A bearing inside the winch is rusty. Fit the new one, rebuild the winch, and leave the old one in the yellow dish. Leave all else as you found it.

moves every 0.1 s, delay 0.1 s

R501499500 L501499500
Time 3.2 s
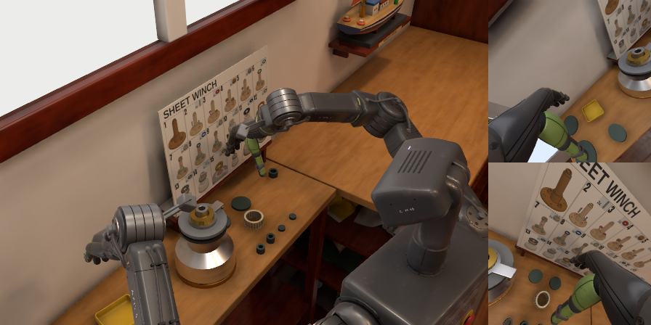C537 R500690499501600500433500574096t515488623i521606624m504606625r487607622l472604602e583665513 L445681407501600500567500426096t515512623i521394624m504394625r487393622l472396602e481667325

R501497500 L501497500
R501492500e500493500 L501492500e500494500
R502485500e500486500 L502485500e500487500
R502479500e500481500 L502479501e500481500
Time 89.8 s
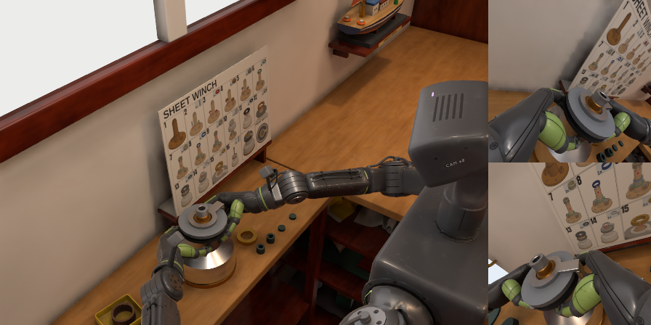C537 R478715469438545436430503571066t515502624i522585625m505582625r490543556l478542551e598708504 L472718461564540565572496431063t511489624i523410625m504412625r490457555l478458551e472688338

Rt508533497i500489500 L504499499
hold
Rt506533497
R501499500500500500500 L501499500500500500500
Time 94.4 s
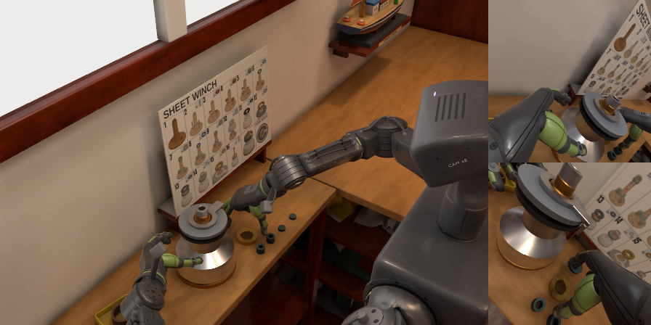C537 R499731486500600500407500537084t515497624i524596626m506597625r490540566l478539560e590683514 L464717454564542565572498431088t515504624i524402625m506401625r490460566l478461559e474691333

hold
L502499501
R502499500
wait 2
R501501500t500501500m500499500
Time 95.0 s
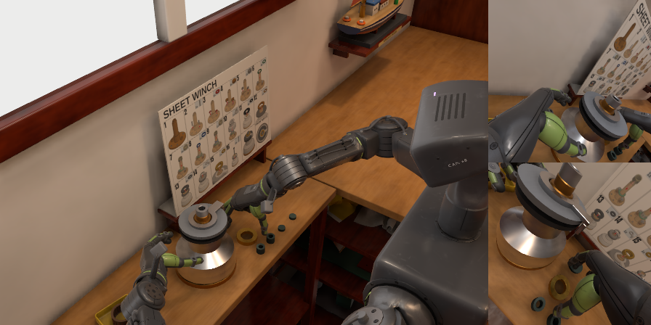C537 R499731486500600500407500537084t515497624i524596626m506597625r490540566l478539560e590683514 L464717454564542565572498431088t515504624i524402625m506401625r490460566l478461559e474691334

R501507500t500505500i500496500m500495500
R502514501
R502517501t500504500i500496500m500495500
R502516501t500504500i500496500m500495500
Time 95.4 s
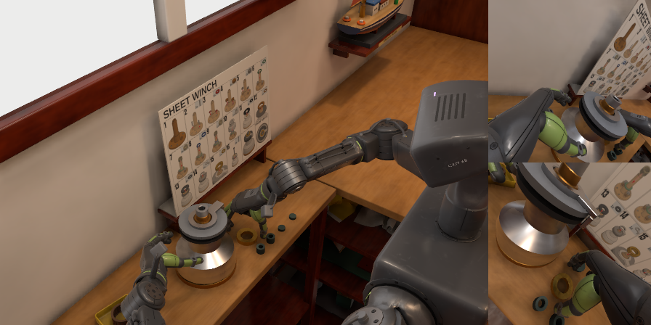C537 R499736486500600500407500537076t515502625i524593626m506592625r490540566l478539560e590684514 L464717454564542565572498431088t515504624i524402625m506401625r490460566l478461559e474691334

R501509500500499500500t500504500i500496500m500495500
Rt500504500i500496500m500495500
R501500499500499500500t500504500i500496500m500495500
R502500500500498500500t500504500i500496500m500495500
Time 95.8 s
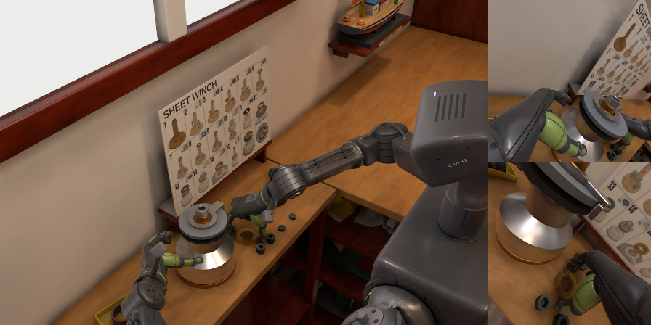C537 R499739486500600500407500536067t515506624i524588626m506587625r490540566l478539560e591687513 L464717454564542565572498431088t515504624i524402625m506401625r490460566l478461559e474691334

R502500500500498500500t500504500i500495500m500495500
R501500500500498500500t500504500m500495500
Rt500504500i500495500m500495500
R501500500500499499500t500504500i500495500m500495500
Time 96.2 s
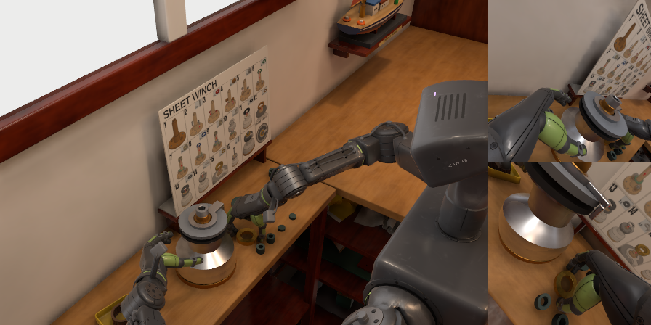C537 R499739486499600500406499533057t515511625i524585625m506581625r490540566l478539560e592686514 L464717454564542565572498431088t515504624i524402625m506401625r490460566l478461559e474691334

R502500499500498499500t500504500i500495500m500495500
Rt500499500i500495500m500495500
R501500500500498500500i500495500m500499500
R501500500i500495500
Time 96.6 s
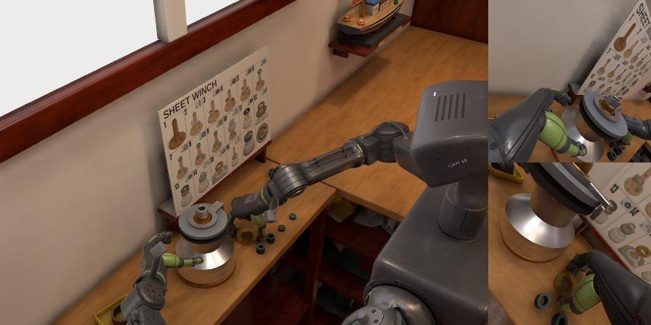C537 R500739486500600500405500531052t515512625i524581625m506576626r490540566l478539560e592686514 L464717454564542565572498431088t515504624i524402625m506401625r490460566l478461559e474691334

R502500500500498500500i500495500m500501500
Ri500495500
R501500500500499499500i500495500
R501500500500498499500i500495500
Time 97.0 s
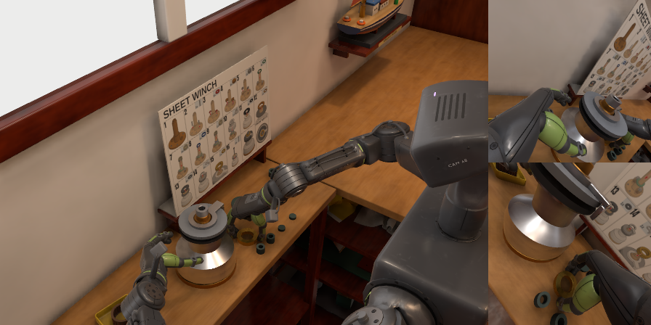C537 R500739486499600500404499529051t515511625i524577626m506577626r490540566l478539560e592686514 L464717454564542565572498431088t515504624i524402625m506401625r490460566l478461559e474691334

Ri500494500
R502500500500499500500t500504500i500498500m500498500
R502500499500498500500t500509499i499497499m500496499r500501498l500500498e499496501
R501499499t500514499i499495499m500494499r500500497l501500497
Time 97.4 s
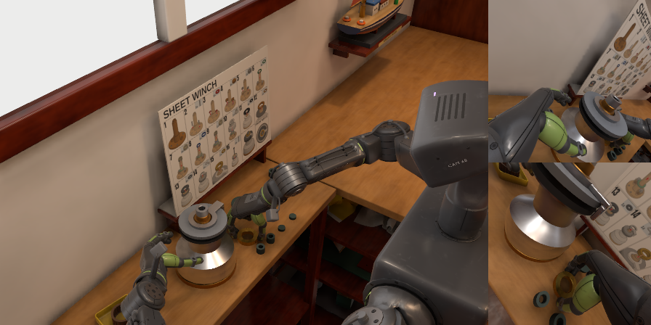C537 R500739486499600500404499527049t515511625i524575626m506576626r490540566l478539560e592686514 L464717454564542565572498431088t515504624i524402625m506401625r490460566l478461559e474691334

R501490500500503499500t501514498i499493498m500494498r500500497
R501477500500507500500i499491498m500493498r500500497l501501497
R500464499t501513499i499491499m500492498r500500497 L501498499
R500456500500500500500r500500497l501501498
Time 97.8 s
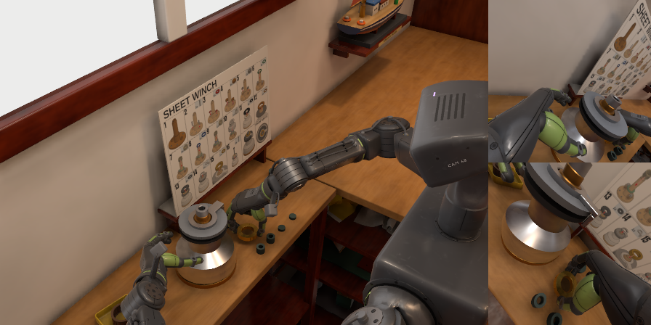C537 R500733486500600500405500532047t515513624i524575625m506575625r490540562l479539556e592683515 L464717454564542565572498431088t515504624i524402625m506401625r490460566l478461559e474691334

R500451500500493500500t501514499m500494499r500500497l500500498
R500449499499488500500
R500448500499486499500t501515498r500501497l500500498e501472505
R500449500500485499500
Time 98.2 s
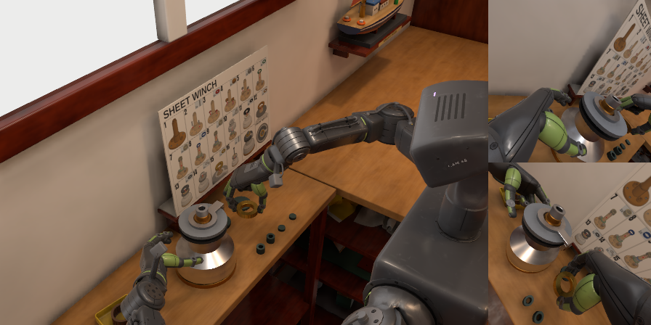C537 R500712486500600500402500520047t515513625i524574626m506575625r490540559l479540554e592674517 L464717454564542565572498431088t515504624i524402625m506401625r490460566l478461559e474691333

R498454498500485500500
R496461497499485500500r499501499l500501499
R493470494499485500500
R490479492500484500500 L501499500
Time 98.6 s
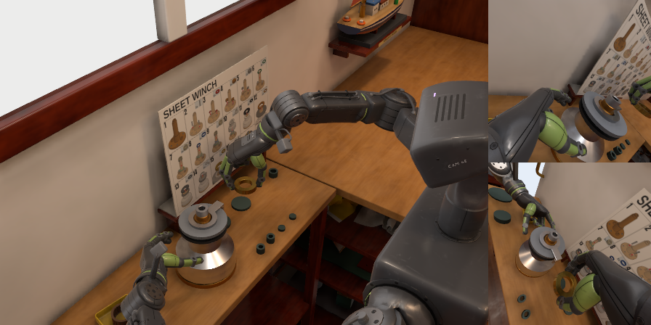C537 R498693485500600500400500497047t515513624i524574626m506575625r490541557l479540552e590665517 L464717454564542565572498431088t515504624i524402625m506401625r490460566l478461559e474691333

R488488491500485500500r500501499l500501499
R486494491499486500500
R486498490499486500500
R486499490500486501500
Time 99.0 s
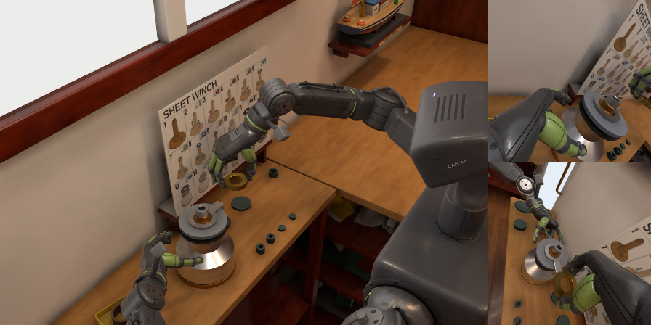C537 R492689481500600500403500474047t515513624i524574626m506575625r490542556l478542551e583663515 L464717454564542565572498431088t515504624i524402625m506401625r490460566l478461559e474691333

R486499490500486501500
R486499490500486500500
R489499491500489500500
R492499494500492500500
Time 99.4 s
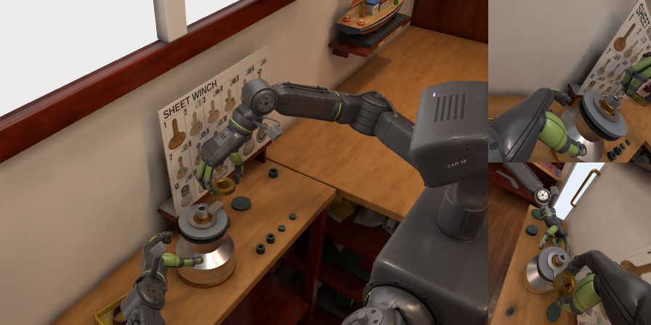C537 R485689477500600500411500455047t515513624i524574626m506575625r490542556l478542551e575664512 L464717454564542565572498431088t515504624i524402625m506401625r490460566l478461559e474691333

R497499497500495500500
Re498498499
hold
hold
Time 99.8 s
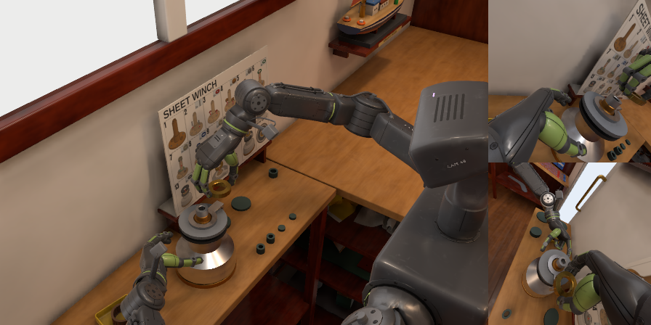C537 R483689476500600500414500449047t515513624i524574626m506575625r490542556l478542551e572664510 L464717454564542565572498431088t515504624i524402625m506401625r490460566l478461559e474691333

R501498500
hold
R498498496
R492499488
R486500481
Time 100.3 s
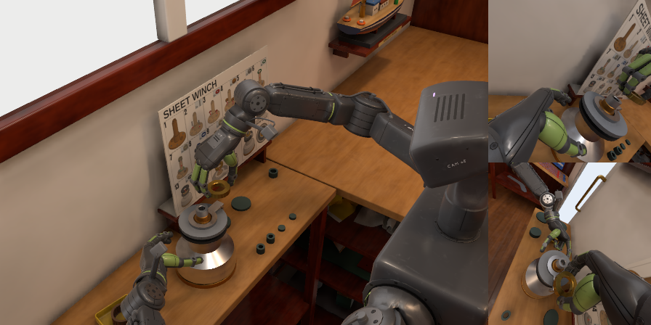C537 R482689475500600500414500449047t515513624i524574626m506575625r490542556l478542551e571664510 L464717454564542565572498431088t515504624i524402625m506401625r490460566l478461559e474691333

R483500478
R485500480
R488501484
R493504489
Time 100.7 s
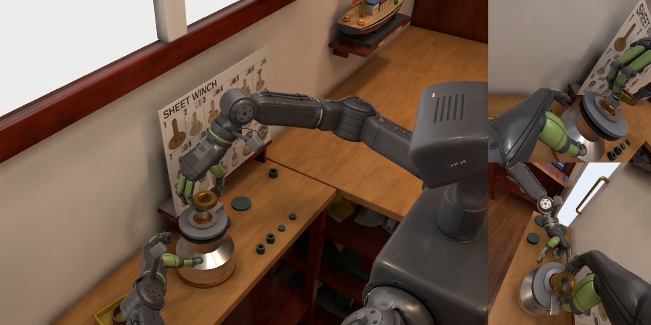C537 R475690466500600500414500449047t515513624i524574626m506575625r490542556l478542551e564663505 L464717454564542565572498431088t515504624i524402625m506401625r490460566l478461559e474691333

R498507495
R501509499e500503500
R502510500e501502501
R502509500
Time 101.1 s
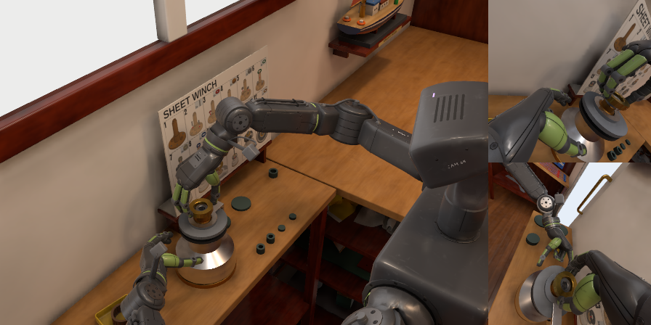C537 R473694464500600500414500449047t515513624i524574626m506575625r490542556l478542551e561664503 L464717454564542565572498431088t515504624i524402625m506401625r490460566l478461559e474691333

R502509500
R501507501500503501500
R501504501500507500500
R501502501500509500500
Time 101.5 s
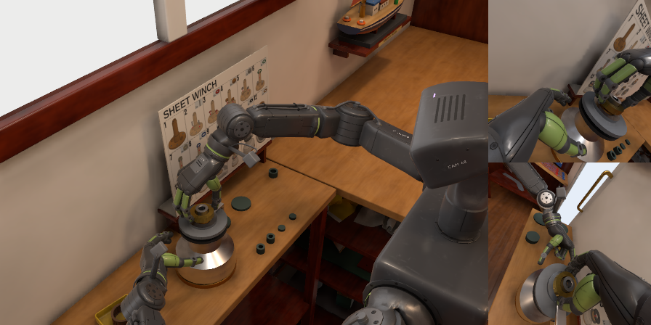C537 R474697464500600500412500452047t515512624i524574626m506574625r490542556l478542551e562666504 L464717454564542565572498431088t515504624i524402625m506401625r490460566l478461559e474691333

R500500501500510500500
R500500501501508500500
hold
R501500500500501500500i500494499r500501500
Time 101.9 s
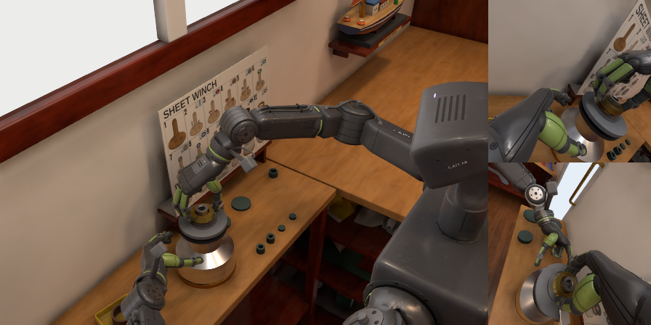C537 R474697464500600500407500463047t516512624i524573626m506574625r490542556l478542551e563665504 L464717454564542565572498431088t515504624i524402625m506401625r490460566l478461559e474691333

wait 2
Rt500508500i499497500m500498500
R500499500t499500500i499500500m500499500r500499500
R497498499t500498500i500502500m500502500
R494499496t500497500i500504500m500505500
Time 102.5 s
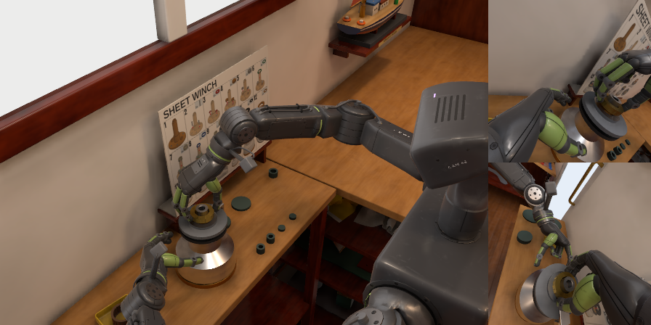C537 R473697464500600500407500463049t515510624i524574626m506574625r490542556l478542551e563665504 L464717454564542565572498431088t515504624i524402625m506401625r490460566l478461559e474691334

R494499489t500493500i500514500m500513500r500499502l500499501
R494498483t500495500i500513500m500512500l501497503
R490498482r500499506l501498505
R486499485t501504500r500499504l500499503
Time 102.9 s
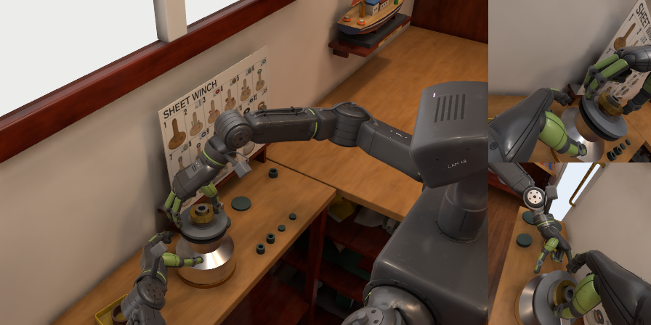C537 R470697459500600500407500463076t516496624i524587626m506586625r490541558l478539553e560665501 L464717454564542565572498431088t515504624i524402625m506401625r490460566l478461559e474691333

R482499490t498508501l500500502
R479499497t493510501r500500502l500500502
R481499507t490511501r500500502
R485499514501500501500t489510501r500500502l501500502
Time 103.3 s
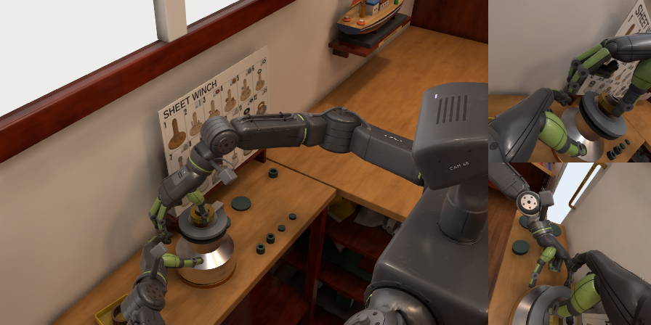C537 R463697455501600499407500464073t526500624i524588626m506588625r490540562l478539557e553664495 L464717454564542565572498431088t515504624i524402625m506401625r490460566l478461559e474691333

R493500520t484505500r500500502l501500502
R500501522t484498499r500500502
R508501520t485492498r500500502
R514501516t490486499l500500501
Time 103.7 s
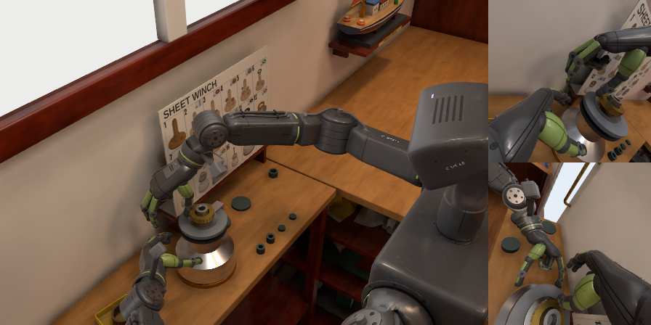C537 R459697462500600500406500465056t513517624i524588626m506588625r490540565l479539559e551664494 L464718454564542565572498431088t515504624i524402625m506401625r490460566l478461559e474691334

R518501509t497483499
R519500502t502485499e512500512
R517499495t505488500
R514499489t509492500
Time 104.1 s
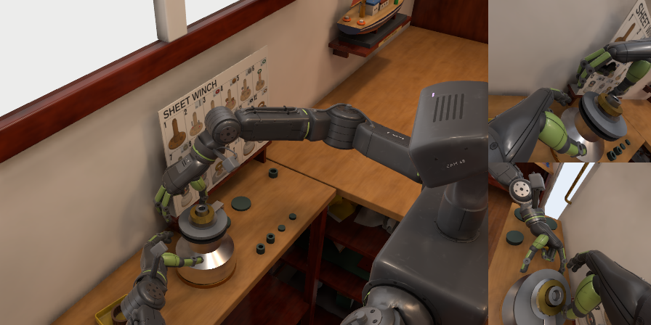C537 R465698465500600500407500464073t503500622i524588626m506588625r490540566l479539560e557665499 L464717454564542565572498431088t515504624i524402625m506401625r490460566l478461559e474691333

R510499485t512497501
R505499483t514502502
R497499482t513506502
R490499483t510510502
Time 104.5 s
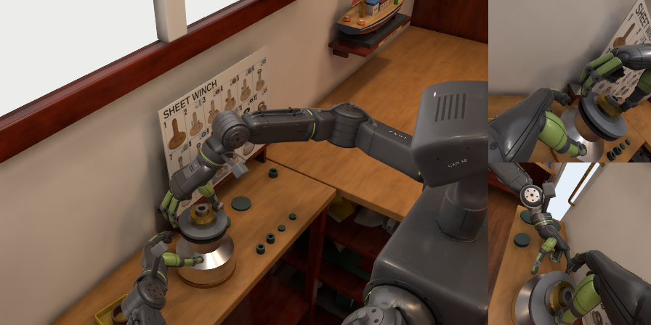C537 R469698460500600500407500464083t514490623i524588626m506588625r490540566l479539560e559665501 L464717454564542565572498431088t515504624i524402625m506401625r490460566l478461559e474691333

R485500489t503513502
R483501496t497514501
R484501505t495512501
R487500512t493510501
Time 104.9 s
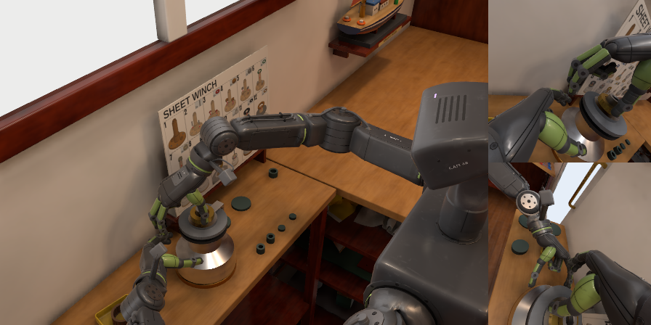C537 R463698455501600500407501464072t527501624i524588626m506588625r490540566l479539560e553664495 L464717454564542565572498431088t515504624i524402625m506401625r490460566l478461559e474691333

R492500518
R498500520t489499500
R506501519t486493500
R512501518t484488499
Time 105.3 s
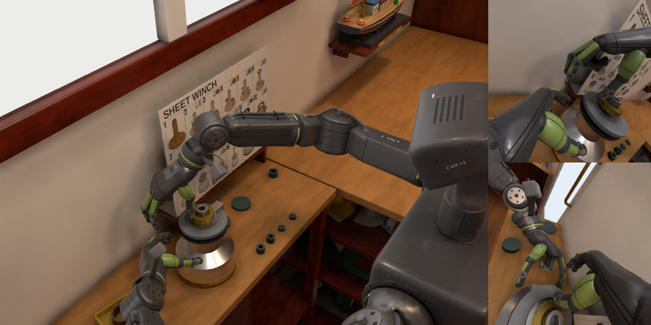C537 R459697461500600500407500464055t523518624i524588626m506588625r490540566l479539560e551664493 L464717454564542565572498431088t515504624i524402625m506401625r490460566l478461559e474691334

R517502513t487481499
R520501506t495477499
R519500497t502480499e511501510
R516499490t506486499e508499507
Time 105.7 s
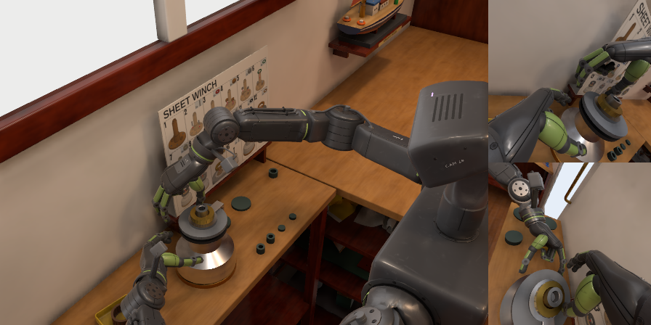C537 R465698466500600500407500464070t503503623i524588626m506588625r490540566l479539560e557666499 L464717455564542565572498431088t515504624i524402625m506401625r490460566l478461559e474691334

R511499486t510493500e503498503
R506499484t512499501
R499499483t512503502
R493499484t510508502
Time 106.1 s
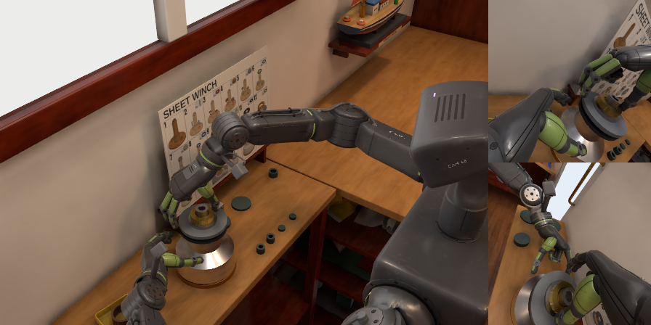C537 R469698460500600500407500464084t511489622i524588626m506588625r490540566l479539560e559665501 L464717454564542565572498431088t515504624i524402625m506401625r490460566l478461559e474691333

R487499488t505512502
R483500494t499513501
R483501503t495512501
R486500510t493510501
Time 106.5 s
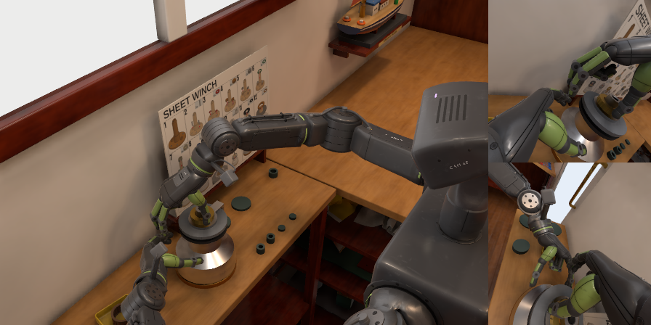C537 R463698455501600500407500464074t527499624i524588626m506588625r490540566l479539560e554664496 L464717454564542565572498431088t515504624i524402625m506401625r490460566l478461559e474691333

R491500517t488506501
R496501521t486502500
R503502521t487495500
R508502521t487489499
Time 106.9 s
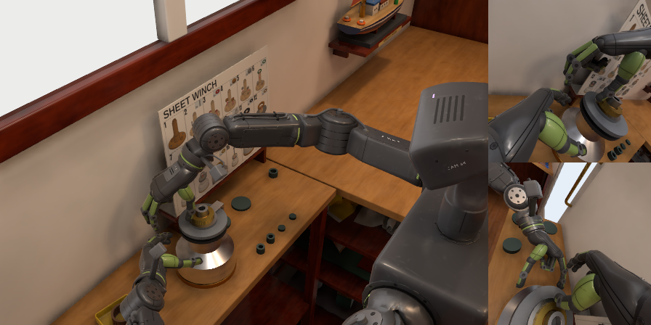C537 R459698460500600500407500464056t520517624i524588626m506588625r490540566l479539560e551664493 L464717454564542565572498431088t515504624i524402625m506401625r490460566l478461559e474691334

R505501524t489483499
R503500524t494479499
R515499516t501490500
R530499505t506502501
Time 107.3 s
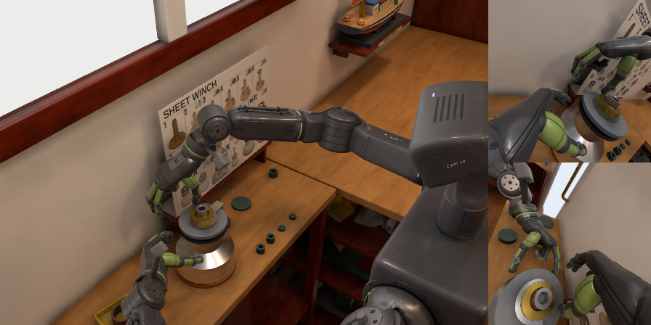C537 R460699469500600500407500464070t508503623i524588626m506588625r490540566l479539560e554665496 L464717454564542565572498431088t515504624i524402625m506401625r490460566l478461559e474691334

R535499491e524501521
R530498480t504505501
R518498485t502502500
R506499495
